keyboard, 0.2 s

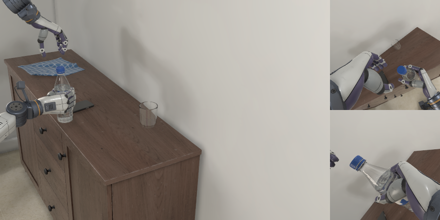R -351 667 1489, 23 -2 97, 97 -3 -23, 38, tips 14 5 126, 20 62 124, 4 54 125, -12 59 122, -28 71 109. L -392 516 1488, 0 100 0, -85 0 -53, 54, tips 15 -12 125, 21 -81 125, 4 -82 125, -12 -82 121, -27 -84 109. Camera 882, 1 44 90, 100 -3 0

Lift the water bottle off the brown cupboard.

R> a17 w16 q1 x15 L> f6
